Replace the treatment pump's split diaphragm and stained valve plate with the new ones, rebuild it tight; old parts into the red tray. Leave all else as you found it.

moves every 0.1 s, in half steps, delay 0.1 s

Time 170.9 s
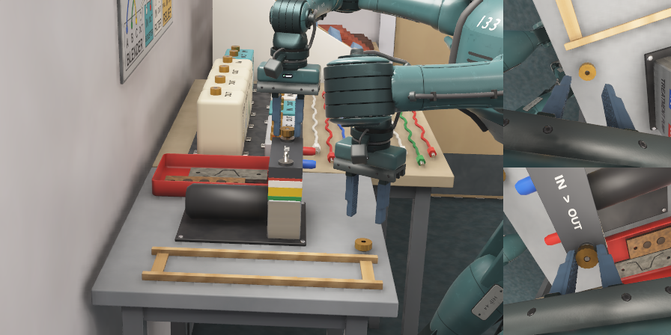C521 R518622614500600500403500525027e549564683 L550644573500600500417500556043e534570502

R498500504500606498500
R498500504500604498500
R500500504500604498500e502488500
R500500502500606498500
R500500502500606498500
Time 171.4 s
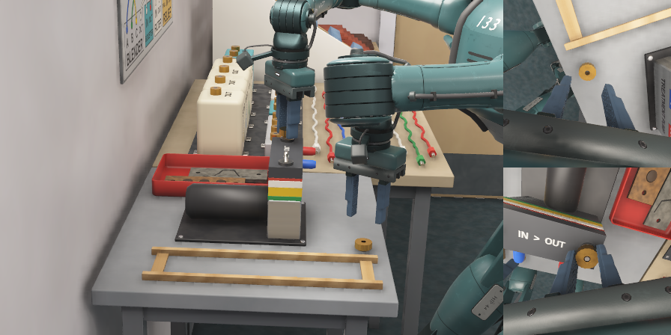C521 R518622614499600500466500594027e549562683 L550644573500600500417500556043e534570502

R498500502500604498500
R498500502500604498500
R498500502500606498500
R498500502500606500500e502488500
R498500502500604500500
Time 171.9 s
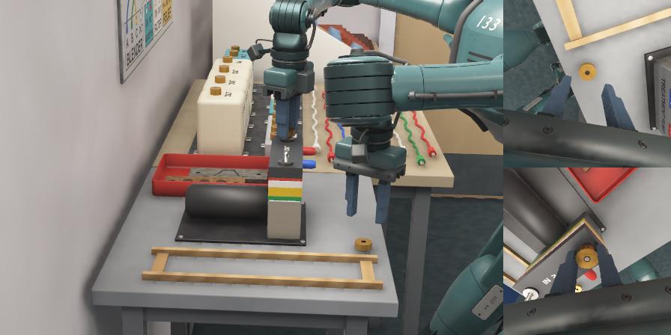C521 R518622614500600500559500581027e549560683 L550644573500600500417500556043e534570502

R498500502500604500500
R498500502500606500500
R498500502500606500500
R498500502500582500500e502490500
R498500502500540500500
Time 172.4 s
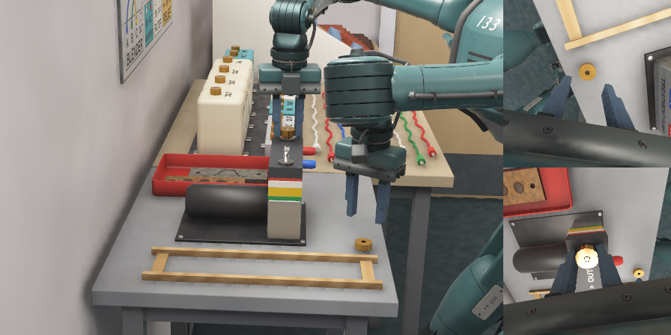C521 R518622614500600500600500499027e550558682 L550644573500600500417500556043e534570502

hold
hold
R498500502500502500510
R498500502500502500509
hold
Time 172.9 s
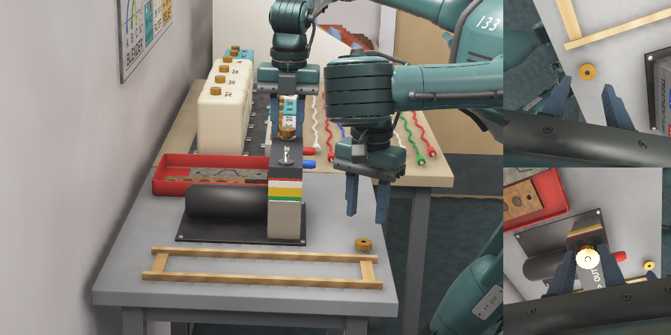C521 R518622615500600500599500489037e550557682 L550644573500600500417500556043e534570502

hold
R500500500500492500500
R500500500500454500500
R500500500500412500500
R502500500500392500500
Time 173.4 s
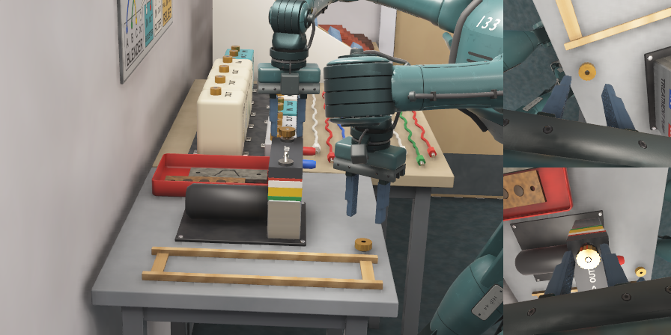C521 R518622615500600500599500513036e550558682 L550644573500600500417500556043e534570502

R502500500500390500500e500504502
R500500500500390500500
R500500500500390500500
R500502500500390500500
R500502500500388500500
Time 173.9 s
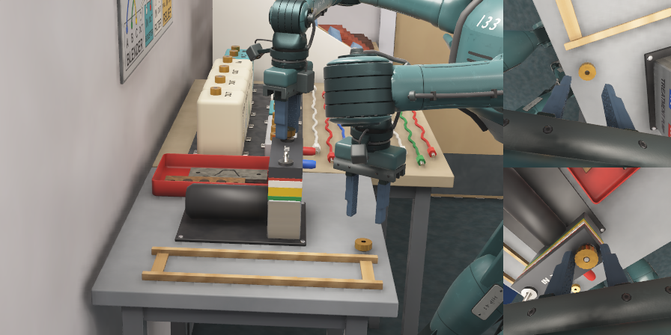C521 R518622615500600500539500592036e550560683 L550644573500600500417500556043e534570502

R500500500498388500500e500504500
R500498500498390500500
R500500500500390502500
R500500500500390502500
R500500500500390500500
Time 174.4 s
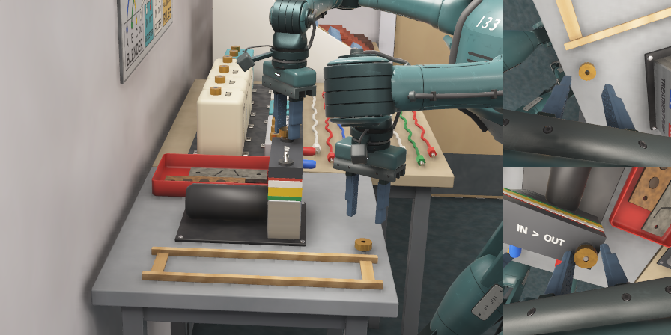C521 R518622615500600500440500580036e550562683 L550644573500600500417500556043e534570502

R500500500500390500500e500502500
R500500500500388500500
R500500500500388500500
R500500500500390500500
R500500500500390500500
